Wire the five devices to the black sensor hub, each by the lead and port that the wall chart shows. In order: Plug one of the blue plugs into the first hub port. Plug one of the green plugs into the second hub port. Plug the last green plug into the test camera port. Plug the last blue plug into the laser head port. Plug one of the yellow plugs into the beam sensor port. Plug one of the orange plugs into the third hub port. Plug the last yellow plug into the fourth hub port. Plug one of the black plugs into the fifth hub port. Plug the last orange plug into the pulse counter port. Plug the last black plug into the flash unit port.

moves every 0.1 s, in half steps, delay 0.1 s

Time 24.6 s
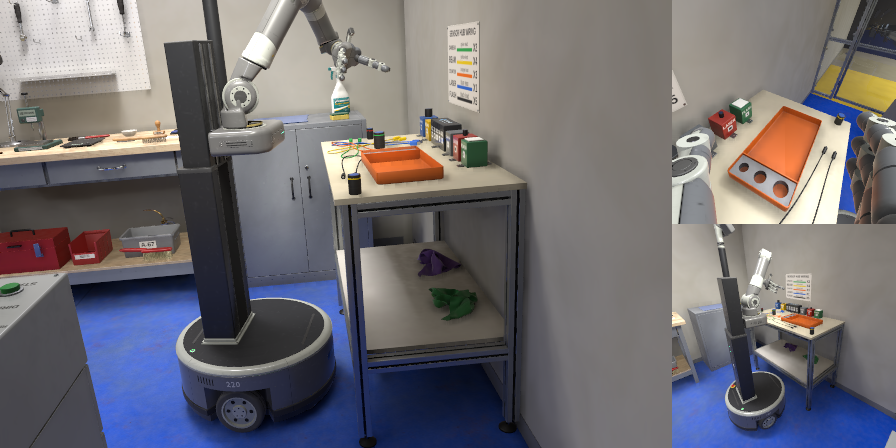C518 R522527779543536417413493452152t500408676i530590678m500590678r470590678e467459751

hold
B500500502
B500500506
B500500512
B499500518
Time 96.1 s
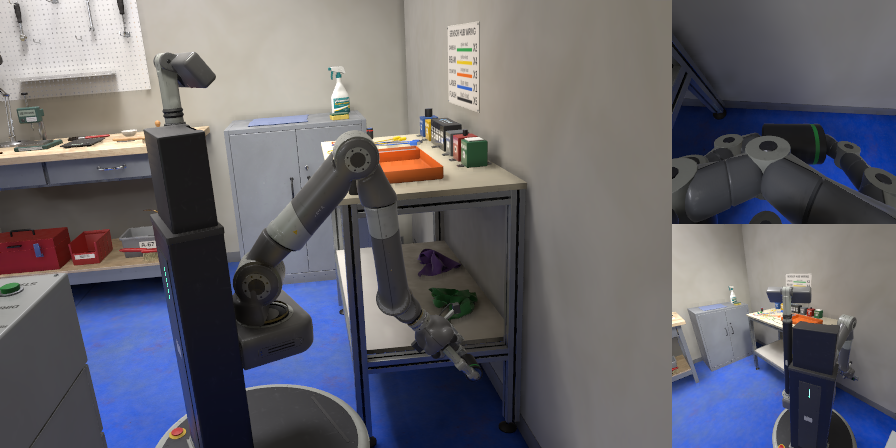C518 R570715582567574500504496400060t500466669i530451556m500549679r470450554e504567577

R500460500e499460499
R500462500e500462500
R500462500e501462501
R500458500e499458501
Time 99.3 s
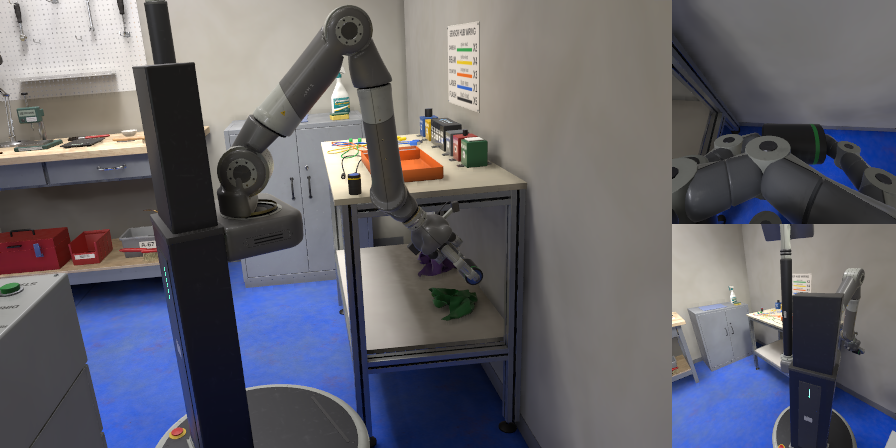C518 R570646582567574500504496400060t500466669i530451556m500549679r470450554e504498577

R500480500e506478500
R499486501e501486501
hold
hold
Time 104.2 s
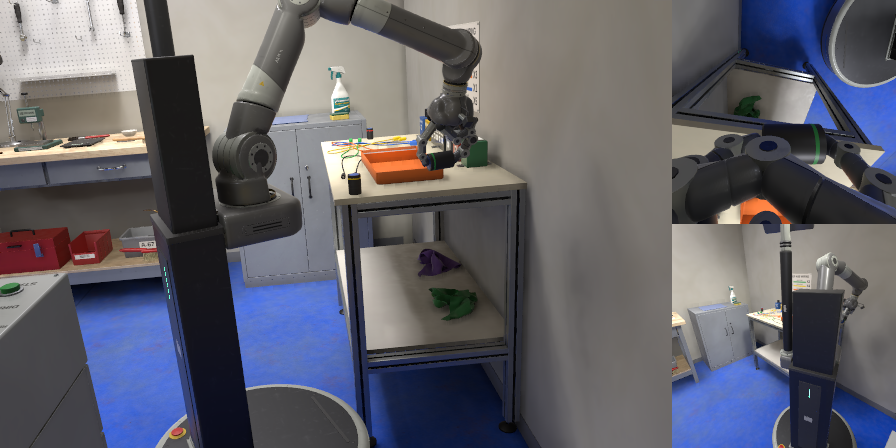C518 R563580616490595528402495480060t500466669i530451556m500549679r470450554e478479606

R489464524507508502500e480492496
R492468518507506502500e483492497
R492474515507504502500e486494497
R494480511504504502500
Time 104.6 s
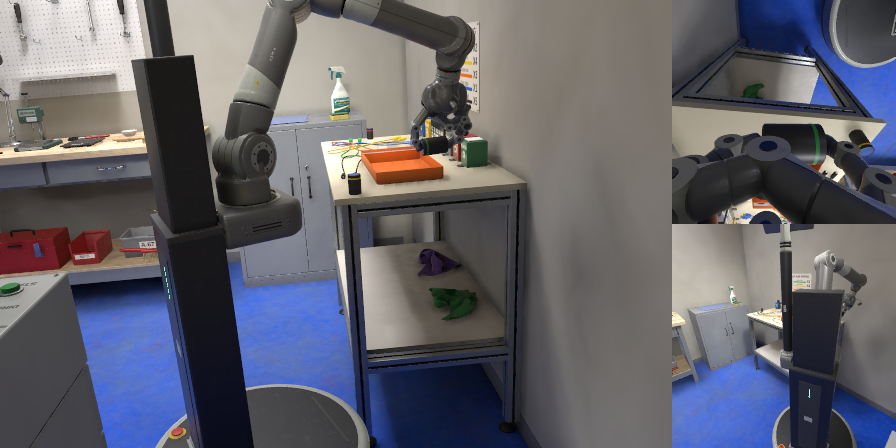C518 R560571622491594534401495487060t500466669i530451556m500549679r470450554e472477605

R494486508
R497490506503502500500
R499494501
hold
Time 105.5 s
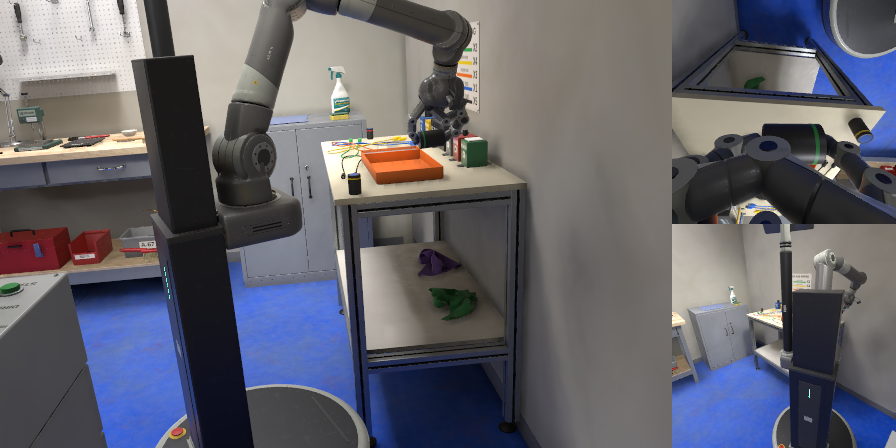C518 R559568624491592537401495489060t500466669i530451556m500549679r470450554e470476604

R490512580501498501500
R488514596503498500500
R486516603504498499500
R486516606506496500500
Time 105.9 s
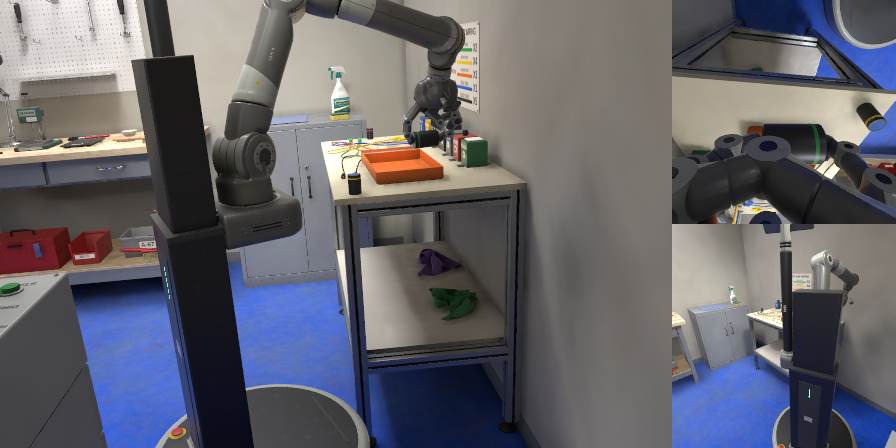C518 R557571640490592538401494488060t500466669i530451556m500549679r470450554e469477609

R489514603506496500500
R489516603506498500500
R486514603506498500500
R487514604506498500500
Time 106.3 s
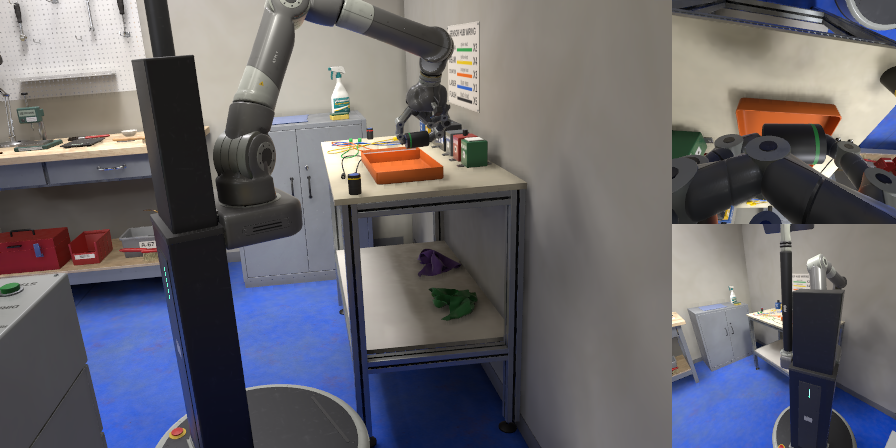C518 R554575664489591541401494485060t500466669i530451556m500549679r470450554e469481618

R489514603506498500500
R486514603507498499500
R487514601507498499500
R489516603506496500500
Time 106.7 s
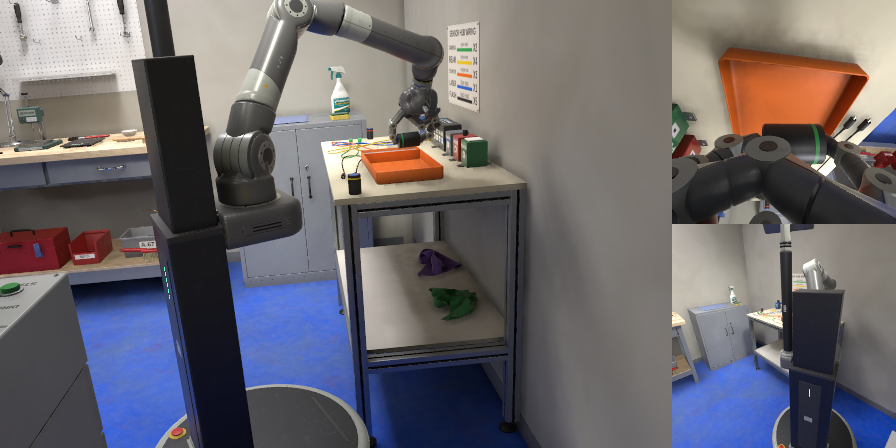C518 R551578687487589544402494483060t500466669i530451556m500549679r470450554e470487627

R487518604506498500500
R487522601506498500500
R489534592
R493552580504500499500
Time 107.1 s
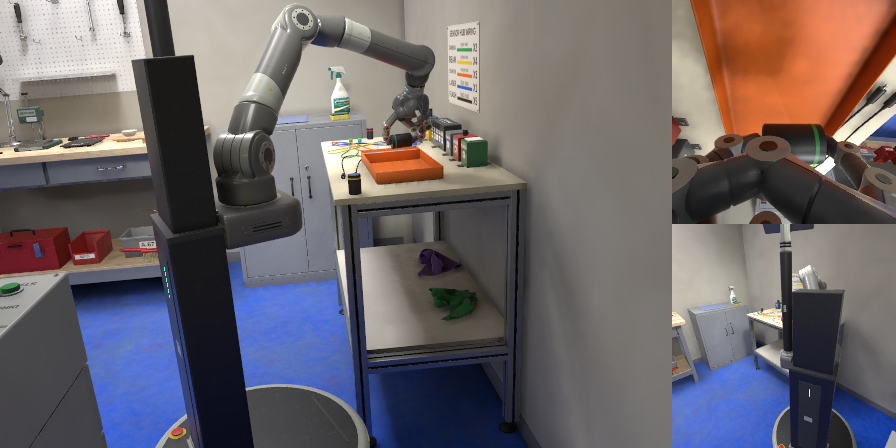C518 R548583710485588546402494480060t500466669i530451556m500549679r470450554e472495637

R494560555
R497556530504500499500
R501544510e502520517
R501532501
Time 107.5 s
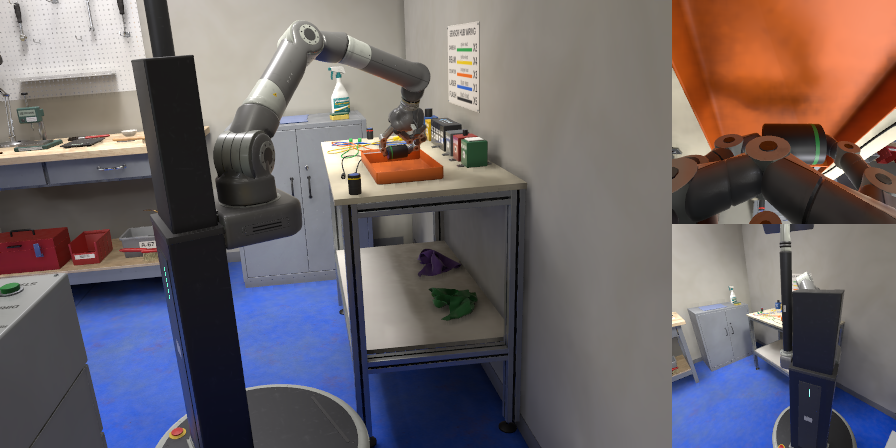C518 R546595724485587547402494479060t500466669i530451556m500549679r470450554e474504645

R499522501
R501514499
R501510499
R501506499
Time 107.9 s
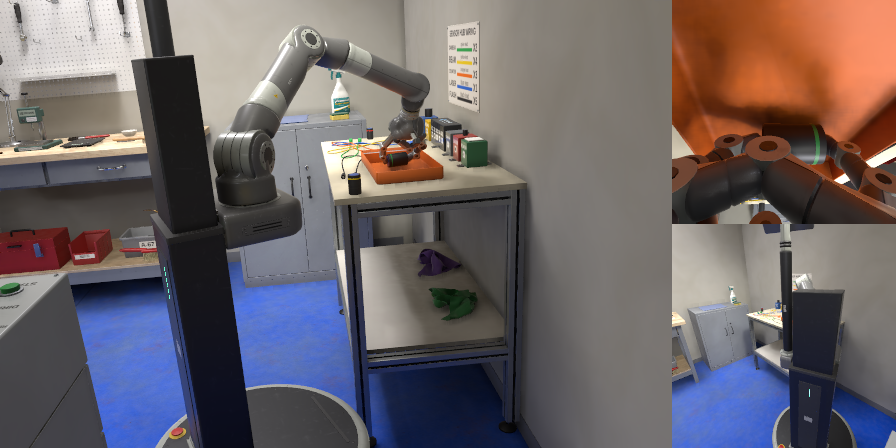C518 R546601724485587548402495479060t500466669i530451556m500549679r470450554e475507647

hold
R500504500
hold
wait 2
R500504500
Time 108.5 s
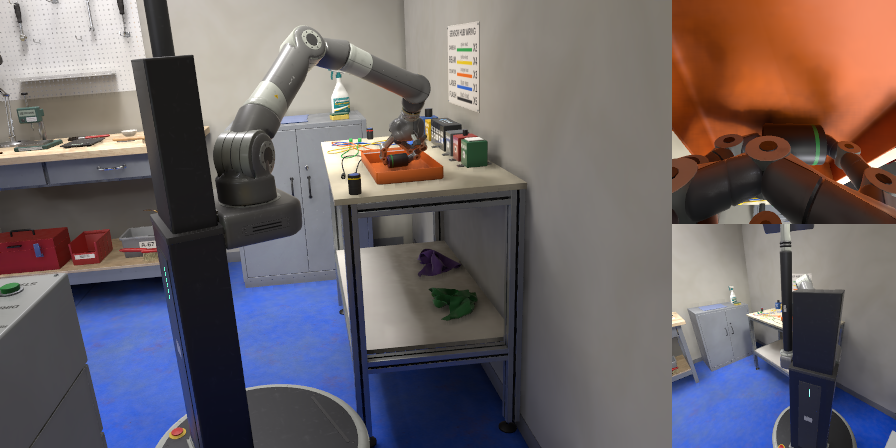C518 R546602724485586548402494480060t500466669i530451556m500549678r470450554e475507647

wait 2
Rt500479501i500500499m500510500r500500499
Rt500480500m500516500
Rt500481500m500519499
R500500500t500492500m500507499r500502496
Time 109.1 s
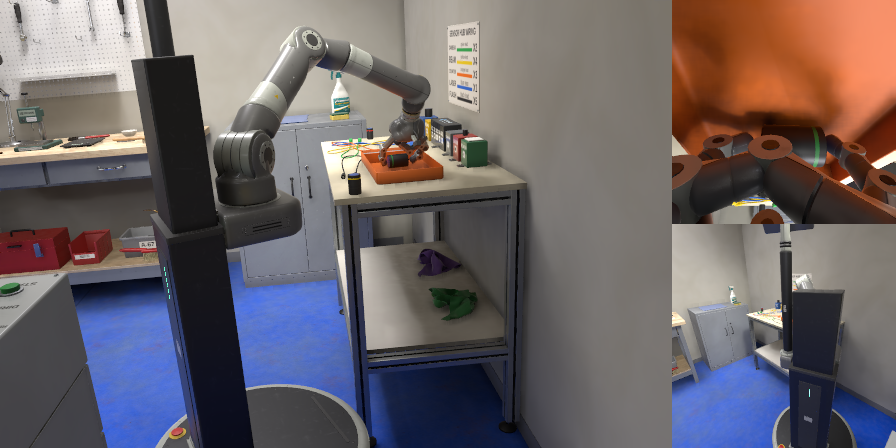C518 R546602724485587548402495480084t500452669i530449559m500560679r470448557e475507647

Rt500501501m500496500
Rt500505501m500492500
Rt500505501m500493500
hold
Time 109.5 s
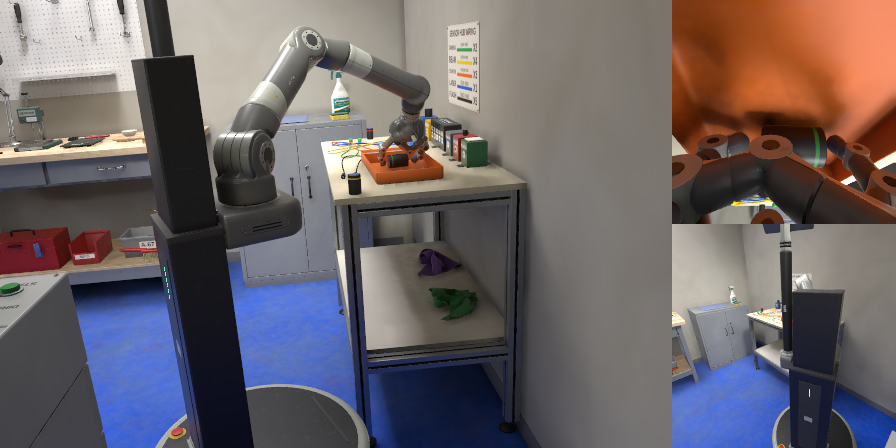C518 R546602724486587548402495480085t500451670i530449559m500559678r470448558e475507648

hold
R500494497t500501500
R500488492t500501500
R503482486
R505478485
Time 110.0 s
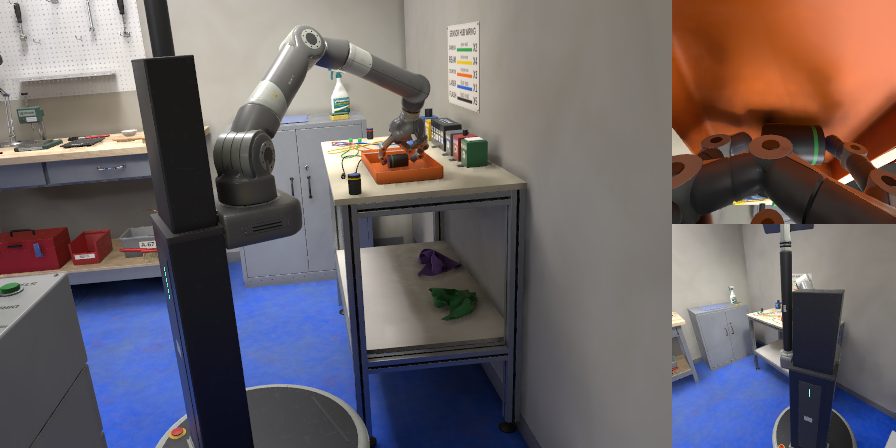C518 R546601724486586548402495480081t500453670i530449559m500557678r470448558e475506647

R505476482
R505476479
R507474475
R508470468497498500500
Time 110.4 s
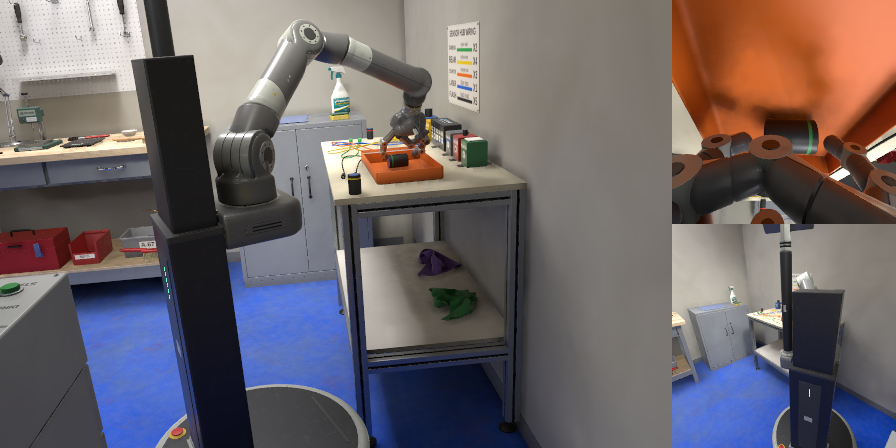C518 R547596720486586548402495480080t500453670i530449559m500557678r470448558e474503644

R512460445493492498500
R514450421490486498500
R521450399486480497500
R523456386480474494500
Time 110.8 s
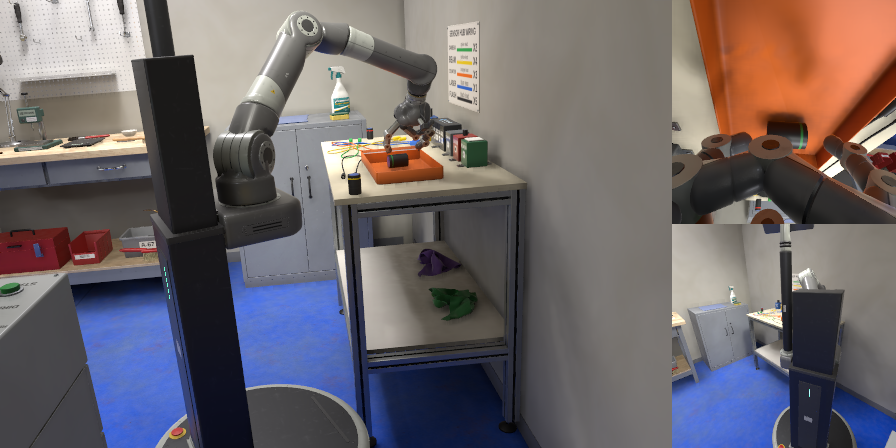C518 R550587708485589544403496475080t500453670i530449559m500557678r470448558e474497638

R523466381476470492500
R522472376475466491500
R522476376474464489500
R521480375474462486500
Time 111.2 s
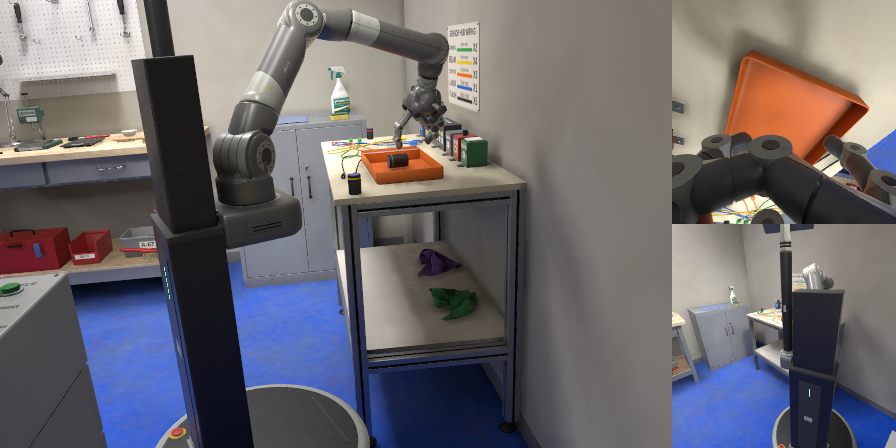C518 R555579681484595526411497455080t500453670i530449559m500557678r470448558e476491630

R521484375474462483500
R519486373475462482500
R521490372478462479500
R521492372480464478500
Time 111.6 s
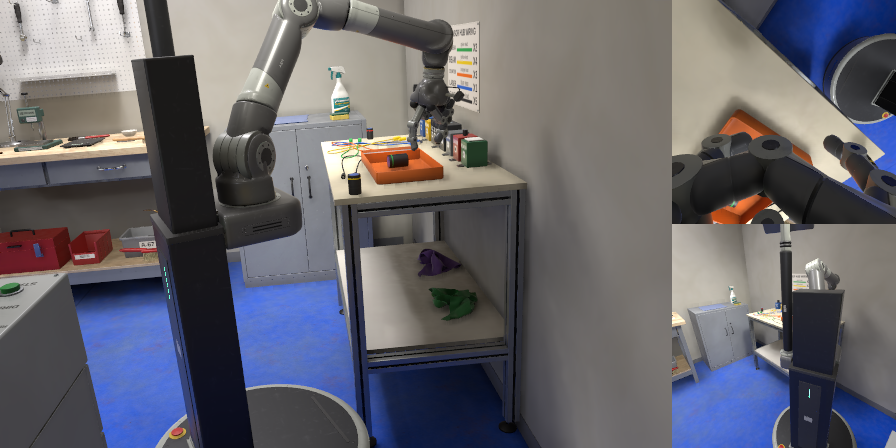C518 R560576653492600505427497432080t500453670i530449559m500557678r470448558e473485622

R519492373480464478500
R519492371481464477500
R518490372484462474500
R519488371487462471500
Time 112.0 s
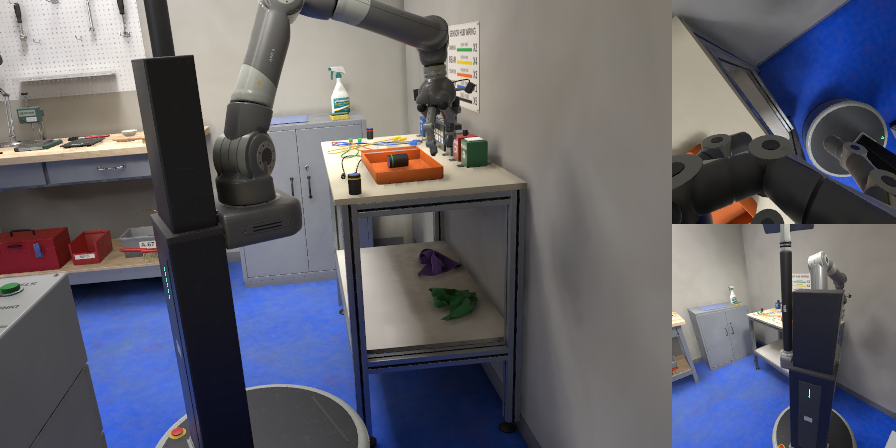C518 R565574624509599492448498415080t500453670i530449559m500557678r470448558e466477611

R518488372488464473500
R519488371490464471500
R519486371493466471500
R518486372495468474500
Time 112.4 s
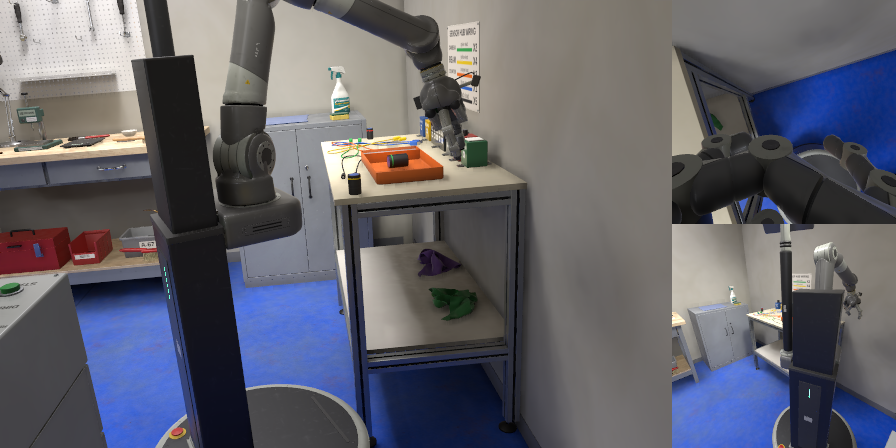C518 R570571595532594491474499404080t500453670i530449559m500557678r470448558e456469591

R517488389497474479500
R513490411498480483500
R511492435499488490500
R507494455499496496500
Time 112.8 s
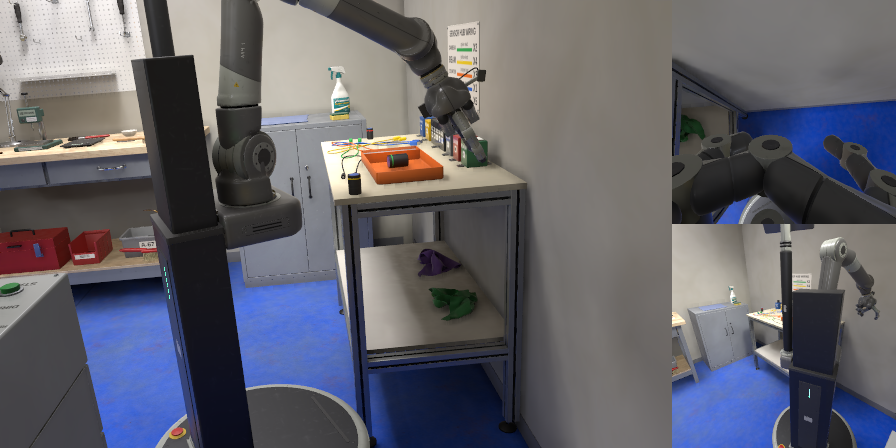C518 R574568571548588497494500400080t500453670i530449559m500557678r470448558e450467578

R505496479
R502498493
hold
hold
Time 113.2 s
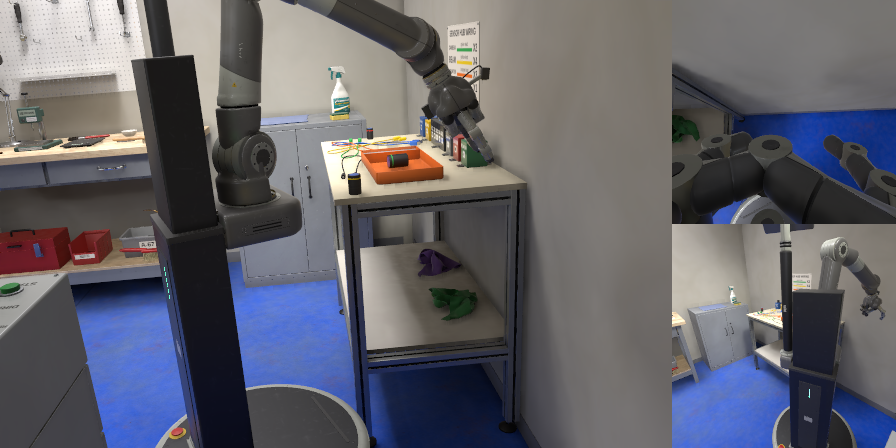C518 R575567565550587498496500400080t500453670i530449559m500557678r470448558e451467578

hold
B500500503
B500500509
B500500516
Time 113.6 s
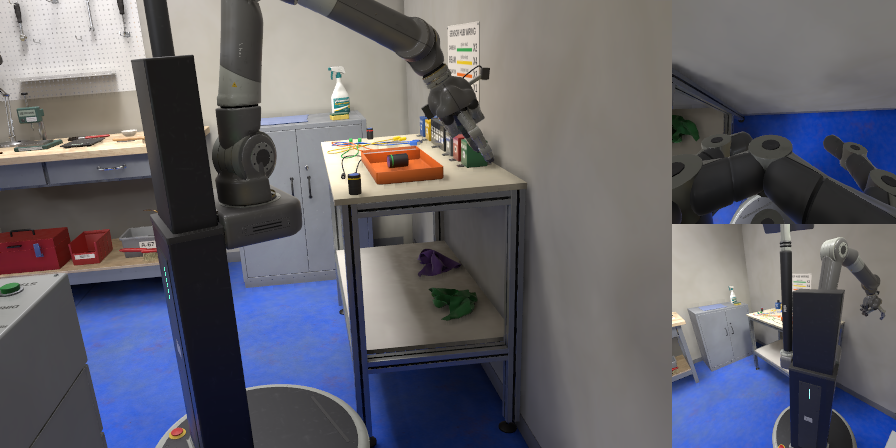C518 R575567566550587498497500400080t500453670i530449559m500557678r470448558e451467578

B500500522
R500500503 B500500528
B500500534
B500500540
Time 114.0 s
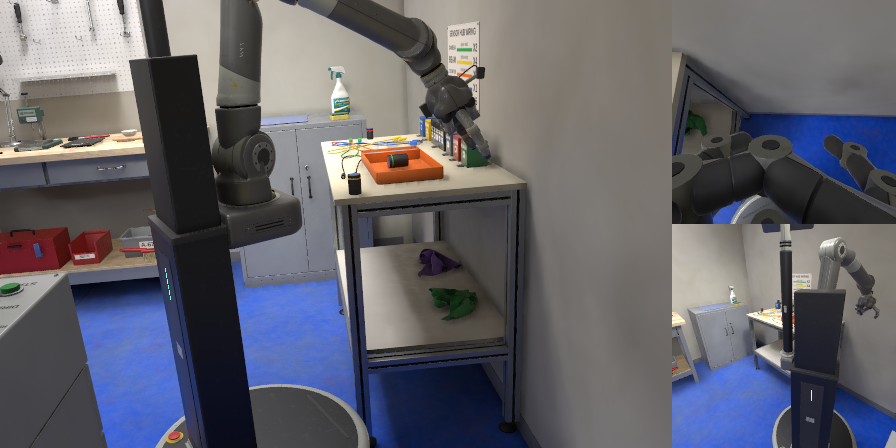C518 R575567577550587502504500400080t500453670i530449559m500557678r470448558e450467579

B500500546
B500500551
R500500500501498499500 B500500555
B500500559
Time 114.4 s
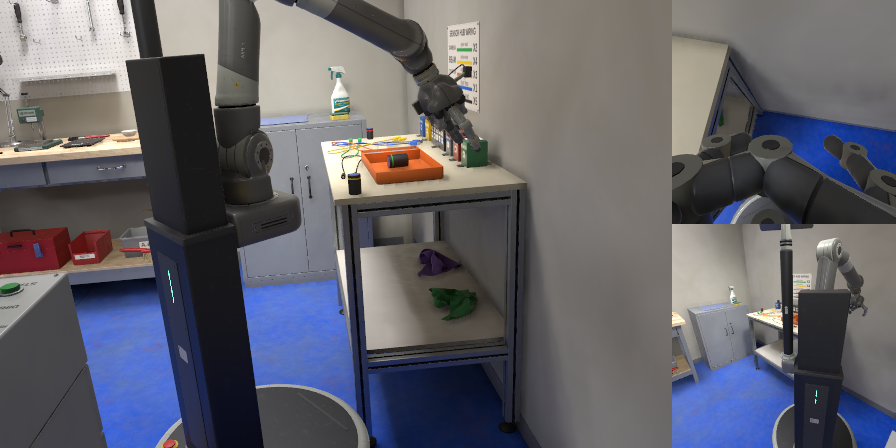C518 R572567599549587509519500402080t500453670i530449559m500557678r470448558e449467583

R500500500 B500500564
B500500569
B500500572
B500500574
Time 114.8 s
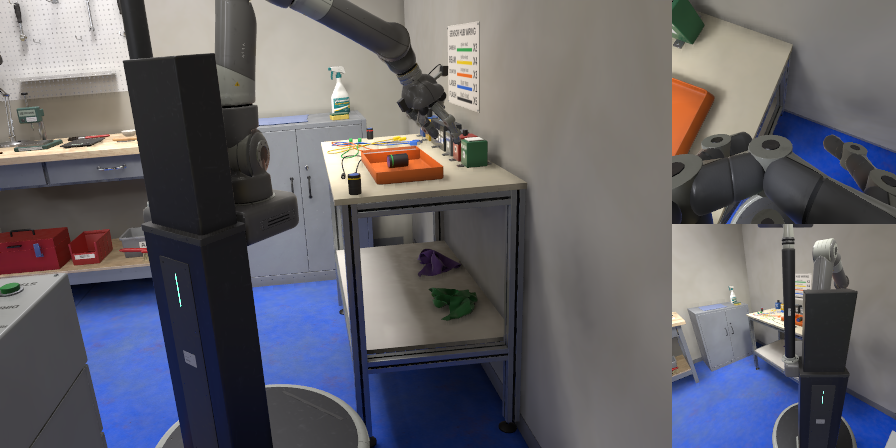C518 R563568629546586520539500408080t500453670i530449559m500557678r470448558e446467587

B500500577
R499500501 B500500579
B500500581
B500500582
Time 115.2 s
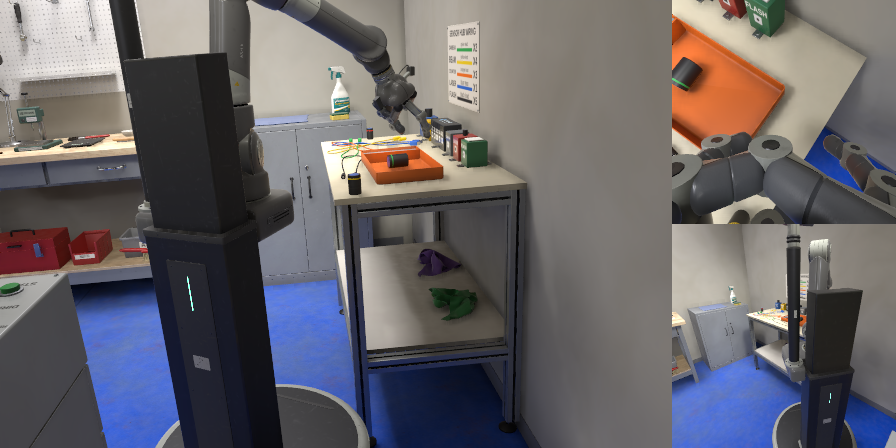C518 R545568660540586530560500420080t500453670i530449559m500557678r470448558e441467591

B500500583
B500500583
B500500582
B500500582
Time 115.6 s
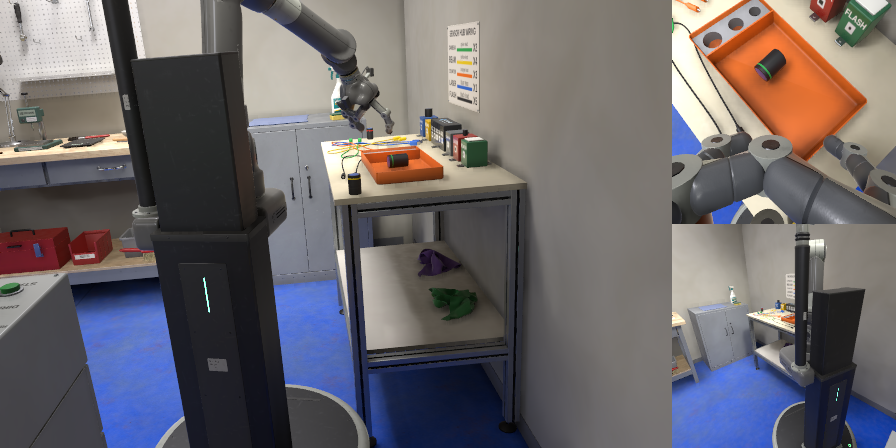C518 R518568687531586540579500438080t500453670i530449559m500557678r470448558e435467594

B500500580
B500500578
B500500576
B500500574
